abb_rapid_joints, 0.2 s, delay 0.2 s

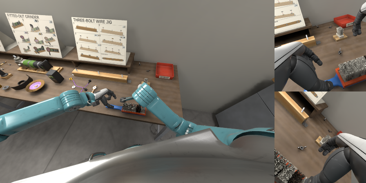R joints 18 7 -42 126 -19 -112 51, 389 -103 116, 0 0 -100, 94 -34 1, 75, tips 15 2 124, 21 92 126, 4 92 125. L joints 59 48 -83 117 42 -41 70, 412 62 99, -18 -46 -87, -95 32 3, 31, tips 15 -14 124, 15 -77 126, 6 -44 74. Torso joints 387. Base. Head -13 54. Camera 114 -16 583, 57 -13 -81, -23 -97 0
T_ROB_R: MoveAbsJ [18.0,7.1,-41.7,126.5,-19.5,-112.4,51.4], vmax, fine, tool0;
T_ROB_R: g_MoveTo 75.4;
T_ROB_R: Set_thumb [15.1,1.9,124.4];
T_ROB_R: Set_index [21.1,92.3,125.8];
T_ROB_R: Set_middle [4.1,92.4,125.3];
T_ROB_L: MoveAbsJ [58.8,47.8,-83.0,116.7,42.3,-41.3,70.1], vmax, fine, tool0;
T_ROB_L: g_MoveTo 31.2;
T_ROB_L: Set_thumb [15.1,-14.0,124.3];
T_ROB_L: Set_index [15.4,-76.8,125.5];
T_ROB_L: Set_middle [5.7,-43.7,74.1];
Set_torso [387.1];
Set_base [0.0,0.0,0.0];
Set_head [-13.1,54.4];

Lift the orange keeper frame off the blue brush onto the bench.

T_ROB_R: MoveAbsJ [17.0,0.5,-50.1,120.3,-27.8,-114.1,58.7], vmax, fine, tool0;
T_ROB_R: g_MoveTo 75.7;
T_ROB_R: Set_thumb [15.2,1.6,124.4];
T_ROB_R: Set_index [21.1,92.9,125.6];
T_ROB_R: Set_middle [4.1,92.6,125.3];
T_ROB_L: MoveAbsJ [61.0,48.0,-89.3,108.9,55.3,-25.1,58.1], vmax, fine, tool0;
T_ROB_L: g_MoveTo 29.7;
T_ROB_L: Set_thumb [15.1,-15.8,124.5];
T_ROB_L: Set_index [15.3,-77.4,125.6];
T_ROB_L: Set_middle [5.6,-43.7,74.3];
Set_base [-0.1,0.0,0.0];
